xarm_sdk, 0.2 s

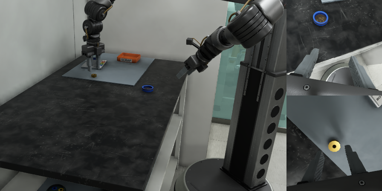R 564 -482 839, 0 0 -100, -95 -31 0, 43. L 298 -92 895, 16 -63 -76, -97 -26 0, 62. Base. Camera 1145 935 1348, -49 -78 -39, -86 51 4
right.set_servo_cartesian([564.1, -481.9, 838.7, 179.7, 0.1, -72.1])
right.set_gripper_position(333)
left.set_servo_cartesian([298.3, -92.2, 894.6, 179.7, -40.3, -74.8])
left.set_gripper_position(479)
base.move(0.0, 0.0, 0.0)

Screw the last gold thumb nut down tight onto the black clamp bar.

right.set_servo_cartesian([563.5, -482.8, 829.4, 180.0, -0.2, -68.3])
left.set_servo_cartesian([297.9, -92.2, 895.0, 179.8, -40.4, -74.8])
